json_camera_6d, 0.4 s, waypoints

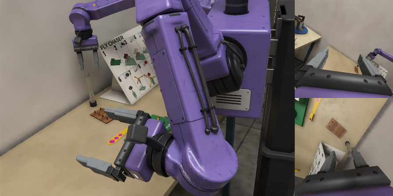R -242 -135 1247, 7 89 45, -99 11 -7, 51. L -88 72 553, -84 -13 52, 41 -79 46, 94. Base. Camera 670, -8 -87 -48
{"right": {"position": [-0.242, -0.135, 1.247], "rotation": [0.111, 0.440, -0.891, -0.991, 0.114, -0.067], "gripper": 0.051}, "left": {"position": [-0.088, 0.072, 0.553], "rotation": [-0.351, -0.604, -0.715, 0.410, -0.786, 0.462], "gripper": 0.094}, "base": [0.000, 0.000, 0.000]}

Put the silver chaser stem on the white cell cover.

{"right": {"position": [-0.264, -0.141, 1.278], "rotation": [0.172, 0.462, -0.870, -0.982, 0.149, -0.115], "gripper": 0.051}, "left": {"position": [-0.089, 0.072, 0.553], "rotation": [-0.351, -0.604, -0.715, 0.411, -0.786, 0.462], "gripper": 0.094}, "base": [0.000, 0.000, 0.000]}
